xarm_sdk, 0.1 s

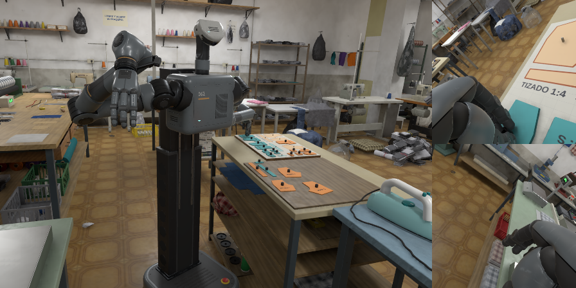R 331 -490 399, 0 0 -100, 82 -57 0, 96, tips 17 -13 122, 29 106 123, 6 107 125, -18 107 121. L -320 746 37, 0 5 -100, 55 -83 -4, 3, tips 17 -36 123, 24 -55 125, 6 -56 124, -14 -43 57. Base. Camera 1131 -904 583, -70 65 -28, 67 74 4
right.set_servo_cartesian([330.8, -490.1, 398.9, -180.0, -0.1, 55.1])
right.set_gripper_position(850)
right.move_thumb(16.8, -12.7, 121.9)
right.move_index(29.1, 106.0, 123.5)
right.move_middle(5.6, 107.0, 124.6)
right.move_ring(-18.0, 106.8, 121.1)
left.set_servo_cartesian([-320.4, 745.8, 36.7, -177.8, -1.4, 33.6])
left.set_gripper_position(26)
left.move_thumb(17.3, -36.0, 123.0)
left.move_index(24.2, -55.4, 124.9)
left.move_middle(5.6, -55.7, 124.2)
left.move_ring(-13.6, -43.1, 56.9)
base.move(0.0, 0.0, 0.0)

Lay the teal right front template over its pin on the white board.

right.set_servo_cartesian([331.1, -490.3, 398.7, -179.9, -0.1, 55.1])
left.set_servo_cartesian([-320.5, 745.8, 35.4, -177.8, -1.4, 33.7])
left.set_gripper_position(46)
left.move_thumb(17.3, -34.2, 123.1)
left.move_index(24.2, -57.0, 125.0)
left.move_middle(5.6, -57.3, 124.3)
left.move_ring(-13.4, -42.7, 56.9)
